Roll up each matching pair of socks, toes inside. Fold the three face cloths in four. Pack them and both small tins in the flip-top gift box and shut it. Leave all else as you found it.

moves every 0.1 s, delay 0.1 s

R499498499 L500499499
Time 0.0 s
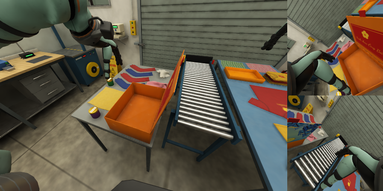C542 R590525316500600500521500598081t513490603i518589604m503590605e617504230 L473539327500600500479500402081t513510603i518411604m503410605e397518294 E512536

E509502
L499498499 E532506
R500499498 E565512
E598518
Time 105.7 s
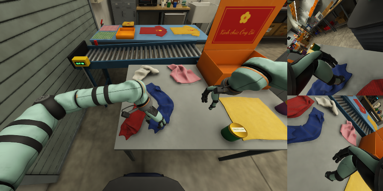C550 R573592313500595469501531595040t513513604i518566605m503565605e621517252 L512610296500600500409500541038t513486604i517435605m503436605e420571293 E500536

R499498499 L499511499
L499509499
L499507499
L499505499
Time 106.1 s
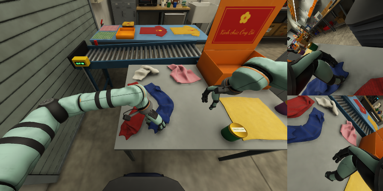C550 R573592313500595469500531595040t513513604i518566605m503565605e621517252 L512615296500600500409500541038t513486604i517435605m503436605e421575292 E500536

L499503499
L499501499m500499501
hold
hold
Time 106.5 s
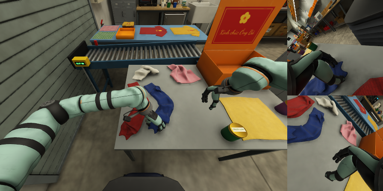C550 R573592313500595469500531595040t513513604i518566605m503565605e621517252 L512616296501600500409500541037t513486604i517435605m503436605e421576292 E500536

Lm501499501
Li501500501
R498498500 Lm500498501
hold
Lm500498501
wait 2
L499501499t500495501i500506500m500504501
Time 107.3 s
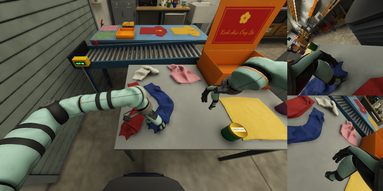C550 R573592313500595469500531595040t513513604i518566605m503565605e621517253 L512616296501600500409501541037t513486604i518436606m504436605e421576292 E500536

Lt500495500
L499500499t500495500i500506500m500505500
R499498499 Lt500495500i500507500m500505500
Li500507500m500505500
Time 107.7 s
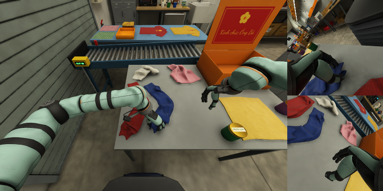C550 R573592313500595469500531595040t513513604i518566605m503565605e621517253 L512616296501600500409501541028t513481605i518441606m504440605e421576292 E500536

Lt500496500i500507500m500505500
Lt500495500i500507499m500505500
Lt500495500i500507499m500505500
Lt500495500i500506500m500505500
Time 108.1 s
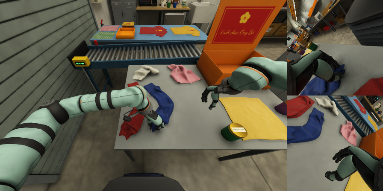C550 R573592313500595469500531595040t513513604i518566605m503565605e621517253 L512616296500600500409500541015t513476605i518450605m504447605e421576292 E500536

Lt500495500i500505500m500504500
Lt500495500i500505500m500504500
Lt499494499i500506499m500504500
Lt499494500i500506499m500504501
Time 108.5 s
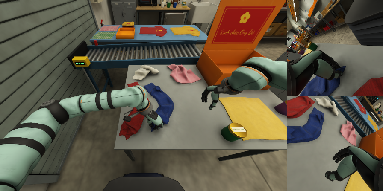C550 R573592313500595469500531595040t513513604i518566605m503565605e621517253 L512616296500600500409500541004t513471605i518456606m504452605e421576292 E500536

Lt500494499m500504500
Lt500496499i500501499m500505500
Lt500498499m500505500
Lm500505500
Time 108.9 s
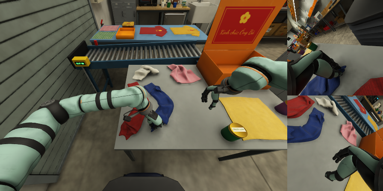C550 R573592313500595469500531595040t513513604i518566605m503565605e621517253 L512616296500600500409500541001t513471606i518458606m504457605e421575292 E500536

Lt500489497i499506498m500501499
Lt502473489i498516492m500505496
Lt505461479i496524486m501510493
Lt506458474i496528483m501512493
Li496528482
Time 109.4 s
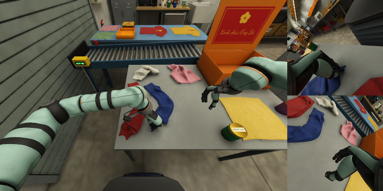C550 R573592313500595469500531595040t513513604i518566605m503565605e621517253 L512616296500600500409500541000t513470605i518458606m503461604e421575292 E500536

hold
hold
Lm501510493
Li495529482
hold
L499501499t505459474
hold
hold
L499500499
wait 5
L500495500498500501500
L500491501496500502500
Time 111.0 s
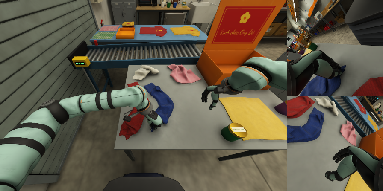C550 R573592313500595469500531595040t513513604i518566605m503565605e621517253 L512616296500600500409500541000t514469605i518458606m504462604e421575292 E500536

L501489503495500503500
L501487504495500503500
L502486504495500503500
L502487505494500503500
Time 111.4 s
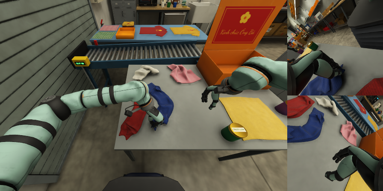C550 R573592313500595469500531595040t513513604i518566605m503565605e621517252 L512612297496600493409499541000t514469605i518458606m504462603e424571294 E500536

L503489507494500504500
L504490509494500504500
L506491511494500503500
L507491513494500503500
